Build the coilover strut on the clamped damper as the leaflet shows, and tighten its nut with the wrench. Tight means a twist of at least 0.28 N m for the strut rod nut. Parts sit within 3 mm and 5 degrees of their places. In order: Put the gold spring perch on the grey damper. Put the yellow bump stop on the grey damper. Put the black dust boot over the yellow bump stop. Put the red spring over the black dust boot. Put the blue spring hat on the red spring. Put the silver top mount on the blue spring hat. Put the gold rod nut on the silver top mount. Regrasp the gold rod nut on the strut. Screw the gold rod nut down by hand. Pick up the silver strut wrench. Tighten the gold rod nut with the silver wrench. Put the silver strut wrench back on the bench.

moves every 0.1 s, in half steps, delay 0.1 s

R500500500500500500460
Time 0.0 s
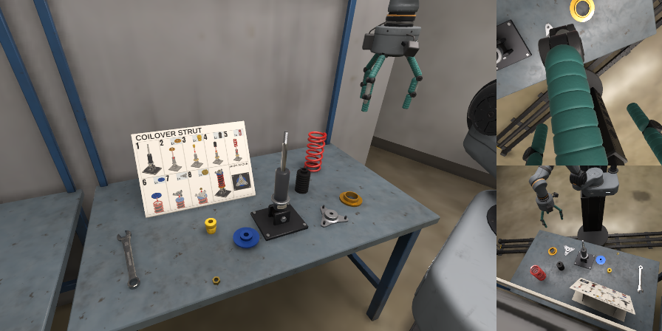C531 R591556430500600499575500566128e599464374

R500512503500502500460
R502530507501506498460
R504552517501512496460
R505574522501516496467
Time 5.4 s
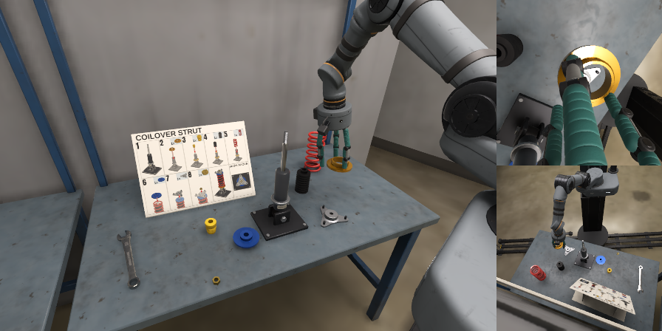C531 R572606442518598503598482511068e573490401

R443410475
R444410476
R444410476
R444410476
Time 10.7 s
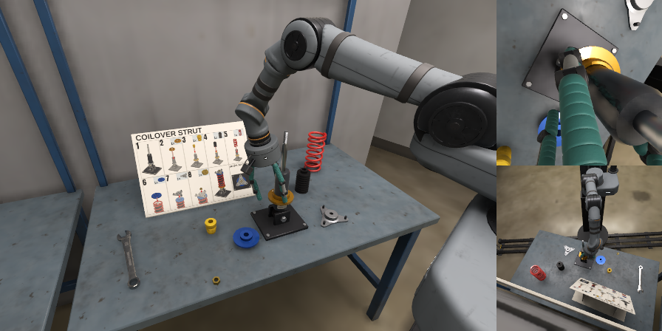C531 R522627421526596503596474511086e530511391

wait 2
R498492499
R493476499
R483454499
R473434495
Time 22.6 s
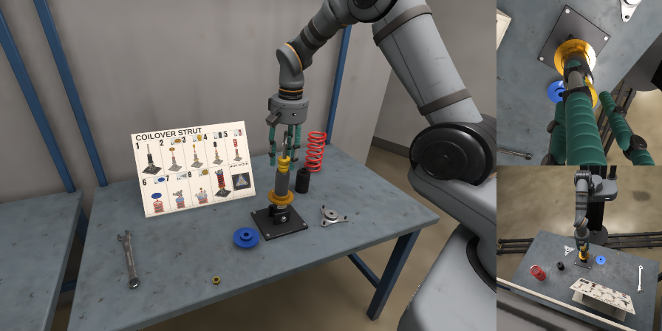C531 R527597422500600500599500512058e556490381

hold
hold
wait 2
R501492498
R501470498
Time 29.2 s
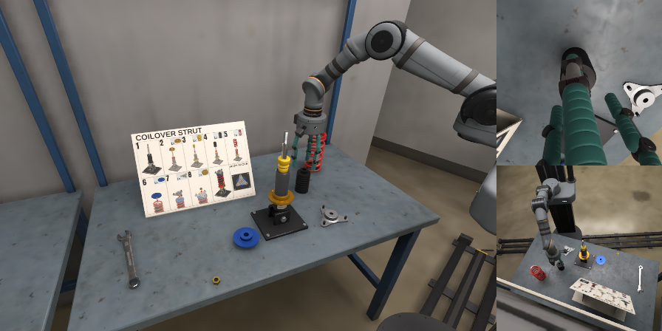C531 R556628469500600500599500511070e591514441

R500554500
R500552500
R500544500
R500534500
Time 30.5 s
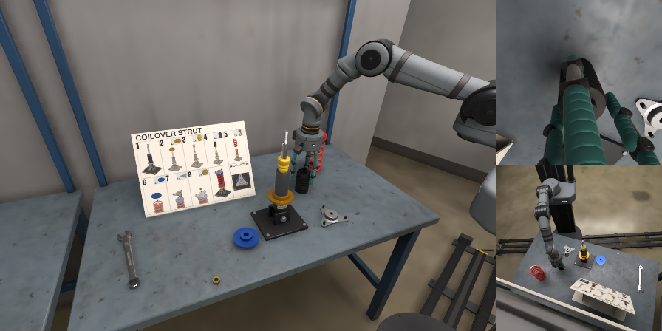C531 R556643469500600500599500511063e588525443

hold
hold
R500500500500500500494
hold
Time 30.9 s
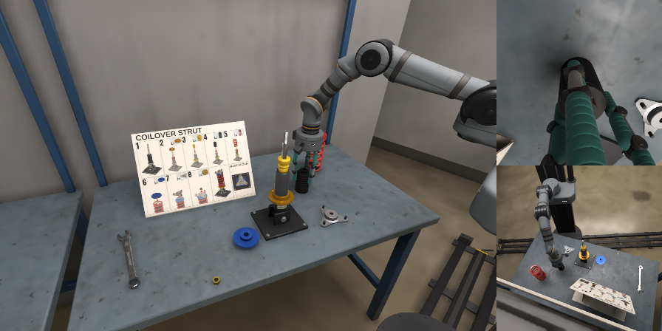C531 R556643469500600500599500511054e588525443

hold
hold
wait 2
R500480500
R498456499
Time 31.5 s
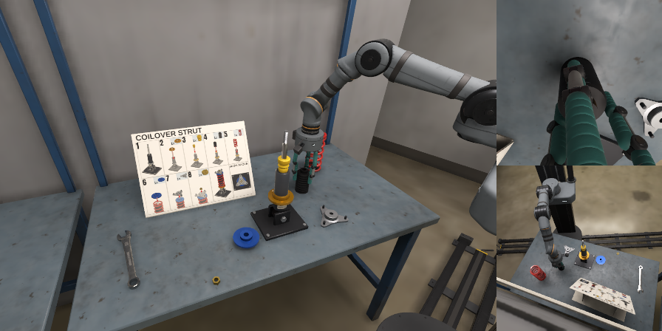C531 R556643469500600500599500511054e588525443

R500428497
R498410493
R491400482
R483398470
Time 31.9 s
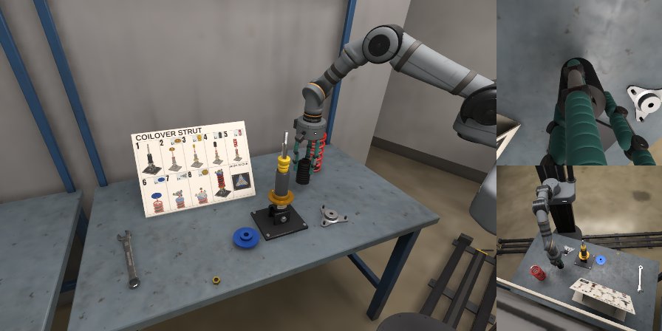C531 R555631468499600500599501512056e591514441

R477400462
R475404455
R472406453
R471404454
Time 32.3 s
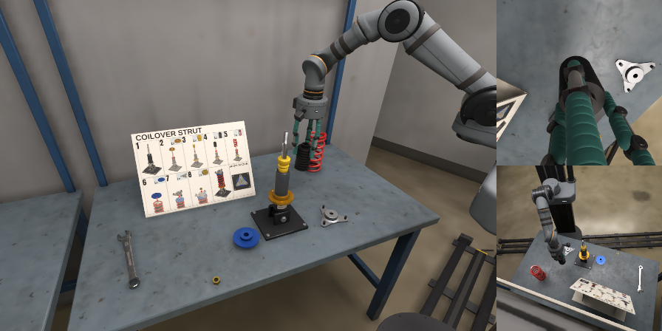C531 R552609462499600500599501511054e593501432

R471404454
R471406454
R472406455
R473404454
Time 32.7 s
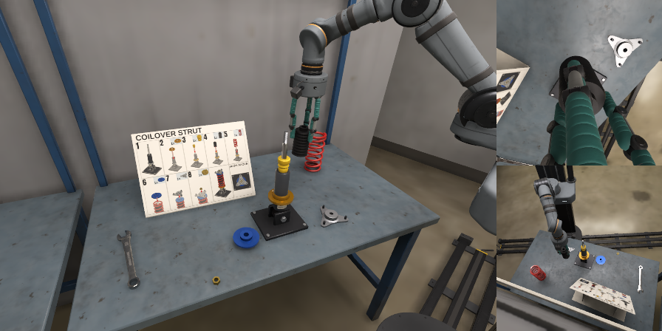C531 R545586451499600500599501511054e594493422

R472404453
R469406453
R466412448
R461422441
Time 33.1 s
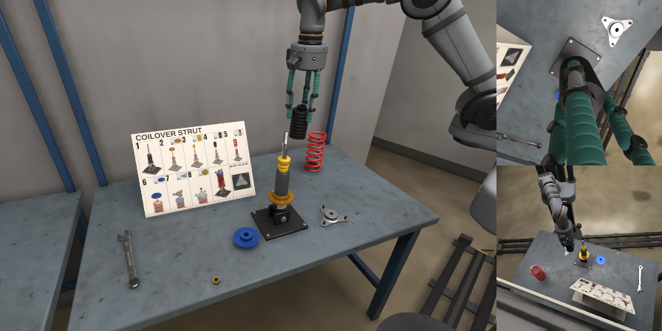C531 R539565441499600500599501511054e593490415

R457440433
R454460427
R461480441
R472494458
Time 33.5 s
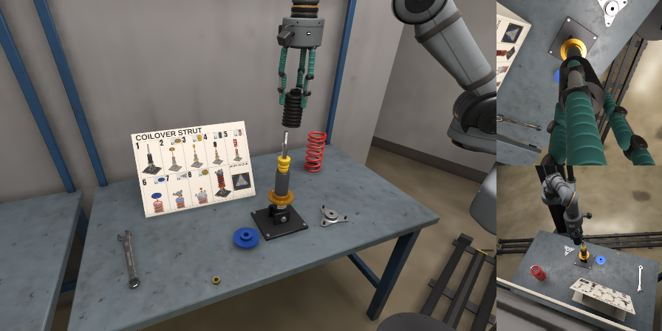C531 R531551427499600500599501511054e585492407

R487500481
hold
hold
R500518500498500499500
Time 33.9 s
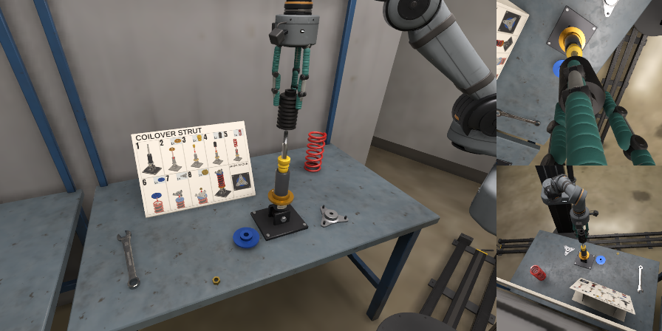C531 R527550422500600500599500511054e581494404

R500540500498500496500
R500558500498500496500
R500566500
R500570500
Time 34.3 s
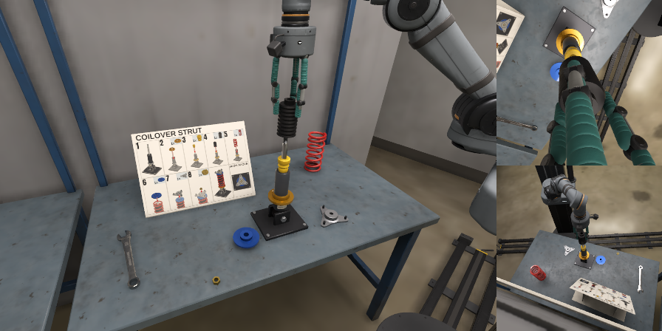C531 R527558422503600499599497511054e581495404

R498568499499500502500e508504512
R498558499e505508512
R499548502
R500542500
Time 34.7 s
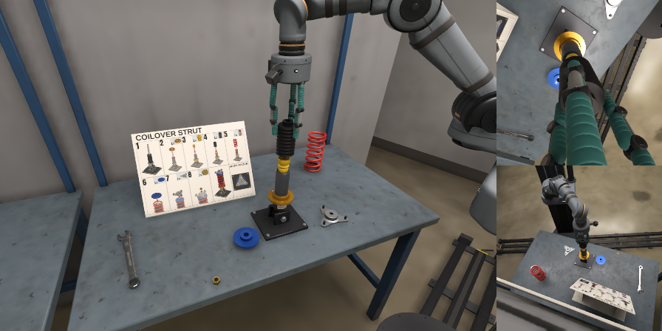C531 R527572422503600499599497511054e582496406

R500540500
R500538500
R500538500
R500540500
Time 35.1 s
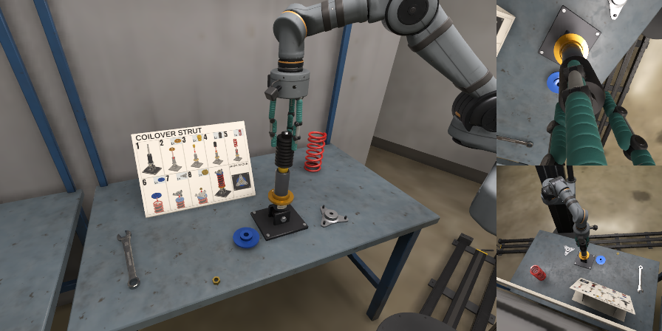C531 R527581422503600499599497511054e582497407

R500540500
R502540501
R502540501
R502536501
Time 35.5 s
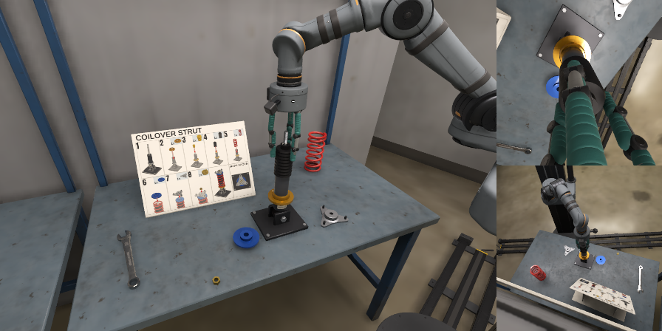C531 R527591422502600499599498512054e581499408

R502530501
R502518501
hold
hold
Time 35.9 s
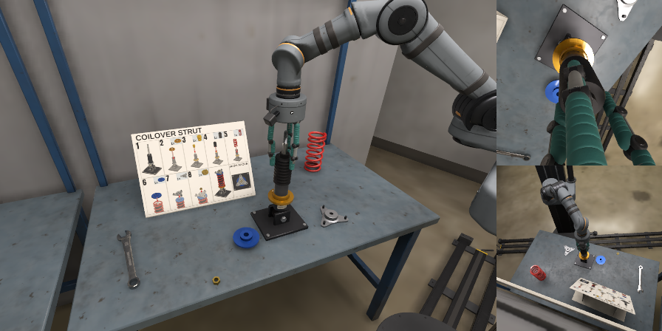C531 R527597422503600499599498512054e579501409

R500500500
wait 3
R500500500500500500540
R500500500500500500540
R500500500500500500540
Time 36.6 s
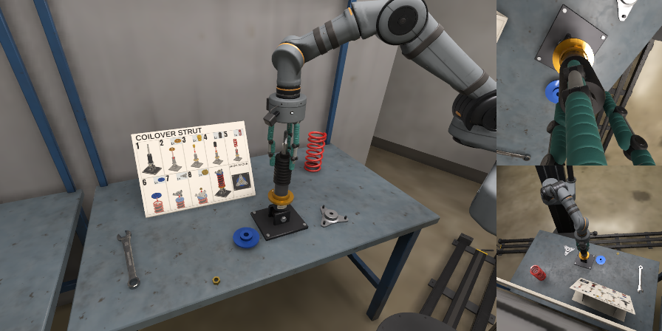C531 R527597422503600499599498511055e579501409

R500500500500500500539
hold
hold
hold
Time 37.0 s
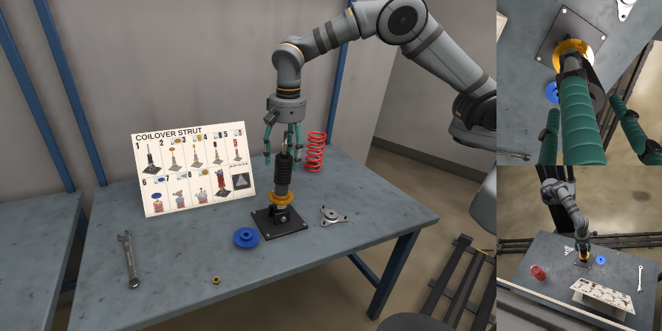C531 R527597422503600499599498511087e579501409

hold
hold
hold
R500492500
R500474500
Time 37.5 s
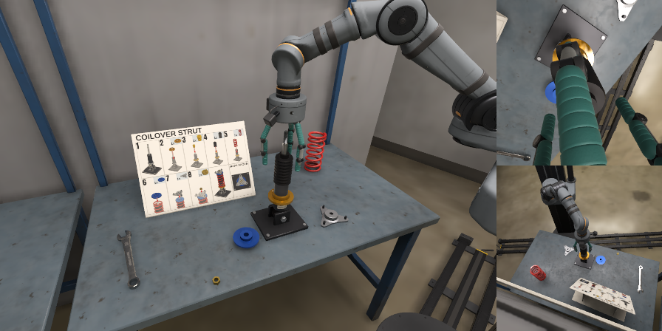C531 R527597422503600499599498511100e579501409

R500450500
R501424498
R501406498
R502398501
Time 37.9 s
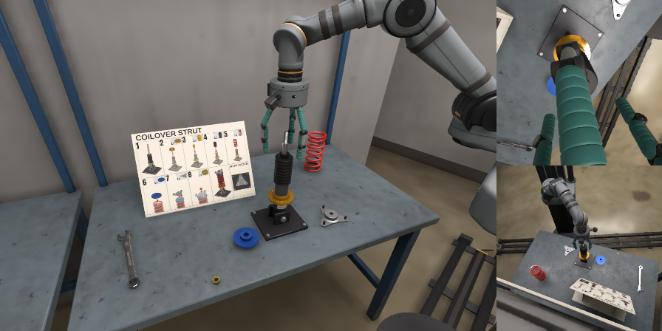C531 R527584421502600499599498511100e582498408

R508408515
R525440545503500500500
R540476570
R550508587500500500500
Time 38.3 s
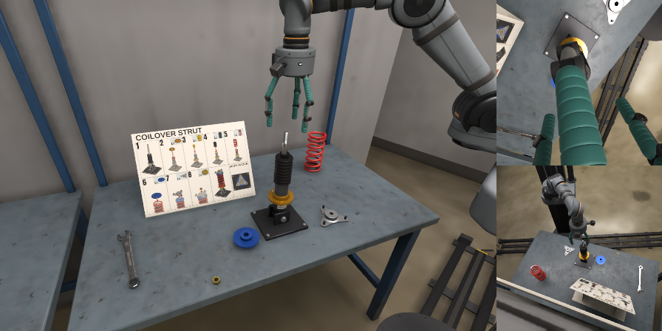C531 R530567428501600500599499512100e585493408

R549528591502500501500
R550536589502500501500
R550534587502500501500
R550534589503500503500
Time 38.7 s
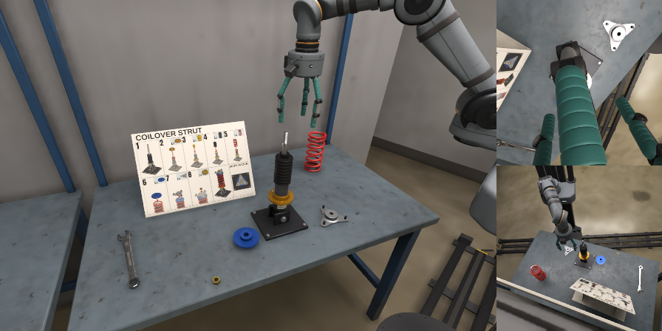C531 R541573447501600500599499512100e592493418

R549534591
R549532591502500501500
R549534588502500501500
R549534588503500503500
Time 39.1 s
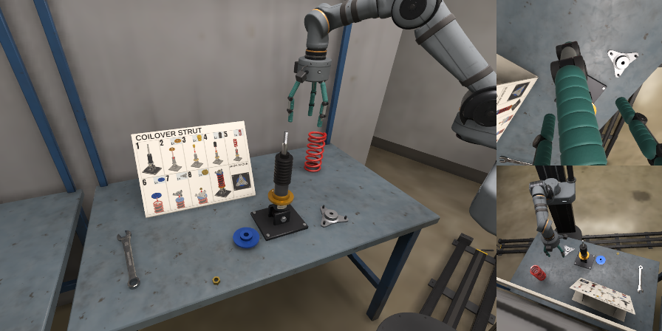C531 R552580467499600501599500512100e598495429

R549534588503500503500
R550532589503500503500
R549532591503500503500
R549534591
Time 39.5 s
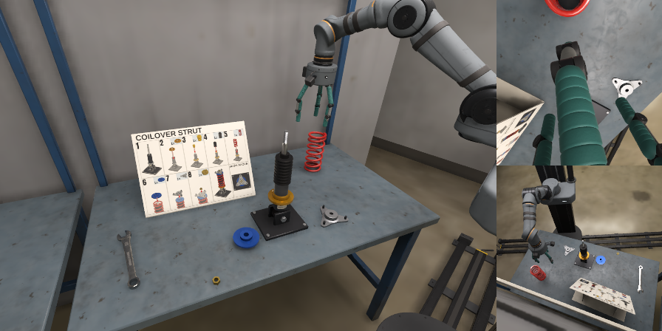C531 R562588487498600503599502512100e603501441

R547534587503500503500
R545532583
R539526572503502503500
R527518554
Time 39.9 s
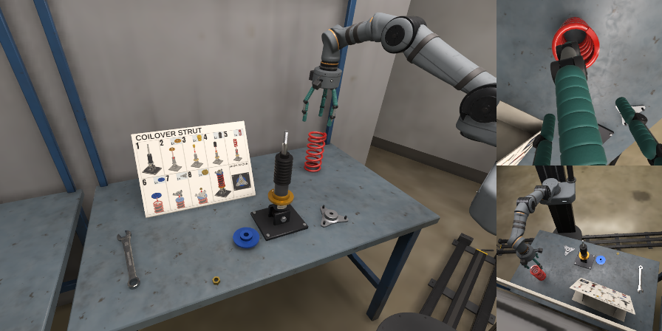C531 R572595505497600503599503512100e608512453

R516512534
hold
hold
hold
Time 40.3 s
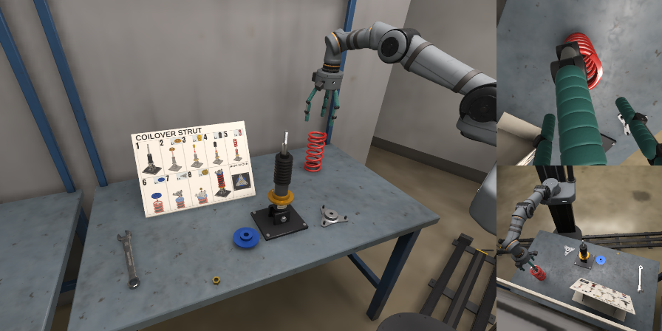C531 R575598511496600504599503511100e610519459

hold
hold
R500520500
R500540500
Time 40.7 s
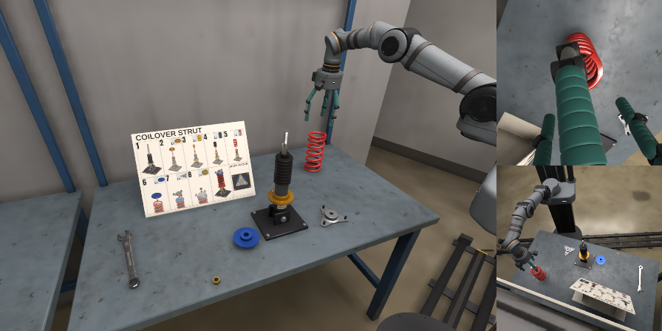C531 R575598511496600504599504511100e610519458

R502554501
R500558503
R500560500
R500558500
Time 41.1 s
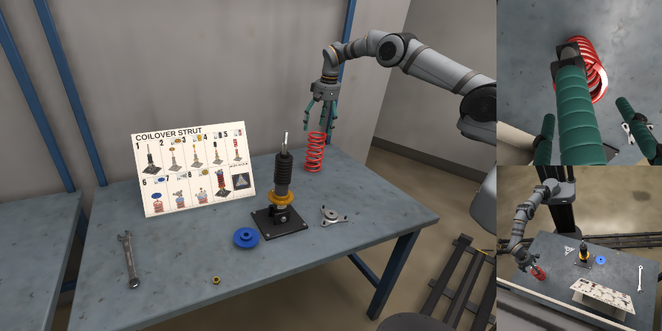C531 R575610511496600504599503511100e609522459

R499558502
R500558503
R499552502
R500540500
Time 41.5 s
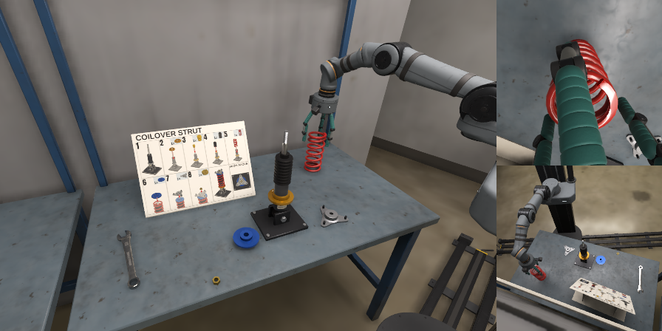C531 R575623511496600504599503511100e608529461

R500522500
hold
hold
R500500500
R500500500500500500473
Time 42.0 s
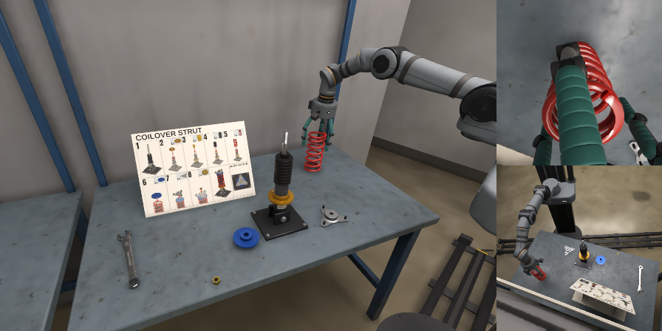C531 R575627511496600504599503511100e608531461

hold
hold
hold
hold
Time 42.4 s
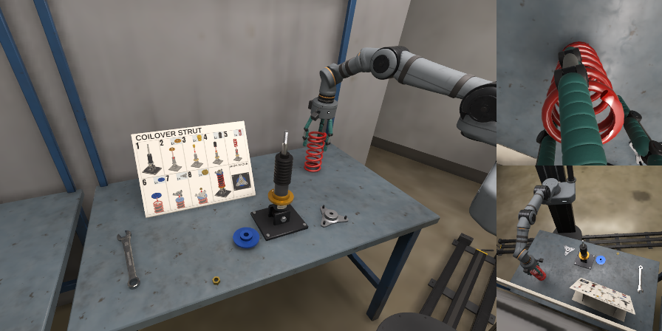C531 R575627511496600504599503511088e608531461

hold
hold
hold
R500500500500500500490
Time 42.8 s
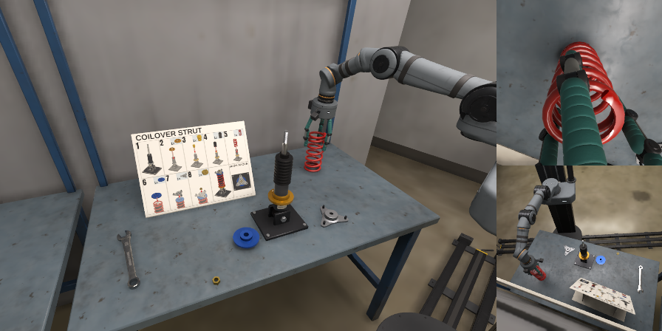C531 R575627511496600504599503511079e608531461

hold
hold
hold
R501480498
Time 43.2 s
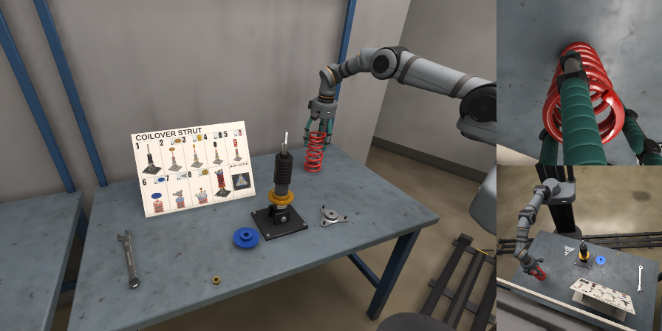C531 R575627511496600504599503512079e608532461

R501456493
R500420484
R500394469
R499388457e517408465
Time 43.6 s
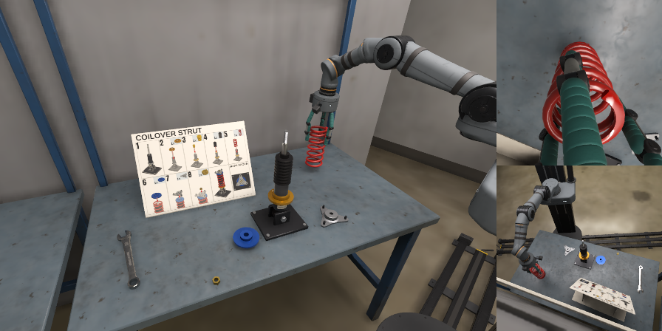C531 R575616509496600504599503512079e609524460

R499394449
R501396446
R501396446
R501396443
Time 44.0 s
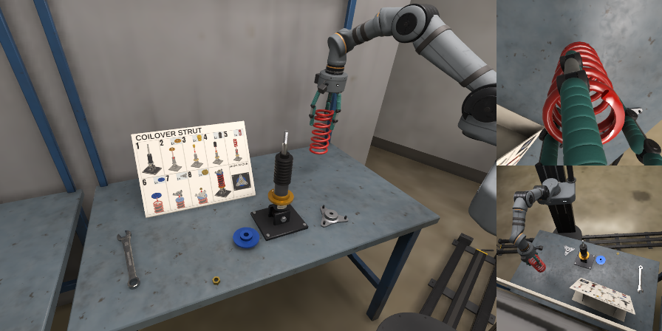C531 R575597500496600505599503511079e612505451

R499396442
R500396445
R498396446
R500396445
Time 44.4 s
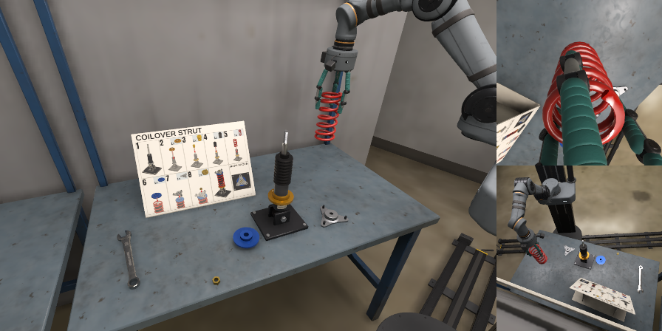C531 R576573487497600504599503511079e616491439

R500396445
R500394445
R500396448
R499402449
